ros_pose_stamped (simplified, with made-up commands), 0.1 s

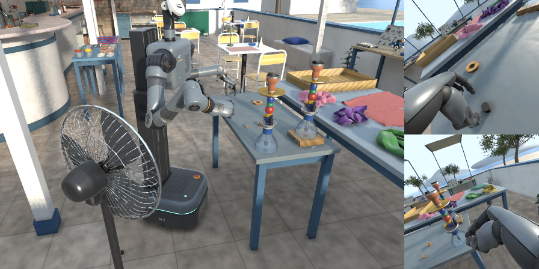R 477 -372 1010, -1 82 -57, 100 1 -1, 0, tips 16 40 123, 24 51 125, 6 44 68, -13 41 61. L 292 563 765, 3 -8 -100, -96 -29 -1, 28, tips 16 -16 124, 26 -77 125, 6 -43 74, -13 -40 66. Base. Camera 731 -1534 1492, -28 85 -45, 95 30 -1
right_pose: {position: {x: 0.4770, y: -0.3720, z: 1.0097}, orientation: {x: -0.627, y: -0.627, z: -0.322, w: 0.331}}
right_gripper: {position: 0.0000}
right_thumb: {thumb_x: 0.0161, thumb_y: 0.0404, thumb_z: 0.1232}
right_index: {index_x: 0.0238, index_y: 0.0513, index_z: 0.1249}
right_middle: {middle_x: 0.0056, middle_y: 0.0440, middle_z: 0.0684}
right_ring: {ring_x: -0.0133, ring_y: 0.0413, ring_z: 0.0608}
left_pose: {position: {x: 0.2923, y: 0.5628, z: 0.7646}, orientation: {x: 0.802, y: -0.596, z: 0.035, w: 0.023}}
left_gripper: {position: 0.0280}
left_thumb: {thumb_x: 0.0162, thumb_y: -0.0157, thumb_z: 0.1237}
left_index: {index_x: 0.0263, index_y: -0.0772, index_z: 0.1253}
left_middle: {middle_x: 0.0056, middle_y: -0.0433, middle_z: 0.0744}
left_ring: {ring_x: -0.0131, ring_y: -0.0402, ring_z: 0.0664}
base: {forward: 0.0000, left: 0.0000, turn_left: 0.000}

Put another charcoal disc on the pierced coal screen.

right_pose: {position: {x: 0.4773, y: -0.3719, z: 1.0098}, orientation: {x: -0.627, y: -0.627, z: -0.322, w: 0.331}}
right_thumb: {thumb_x: 0.0176, thumb_y: 0.0437, thumb_z: 0.1224}
right_index: {index_x: 0.0238, index_y: 0.0484, index_z: 0.1240}
right_middle: {middle_x: 0.0056, middle_y: 0.0440, middle_z: 0.0683}
right_ring: {ring_x: -0.0132, ring_y: 0.0414, ring_z: 0.0607}
left_pose: {position: {x: 0.2929, y: 0.5613, z: 0.7608}, orientation: {x: 0.802, y: -0.596, z: 0.036, w: 0.023}}
left_gripper: {position: 0.0274}
left_thumb: {thumb_x: 0.0168, thumb_y: -0.0181, thumb_z: 0.1237}
left_index: {index_x: 0.0260, index_y: -0.0757, index_z: 0.1252}
left_middle: {middle_x: 0.0056, middle_y: -0.0436, middle_z: 0.0742}
left_ring: {ring_x: -0.0133, ring_y: -0.0402, ring_z: 0.0665}
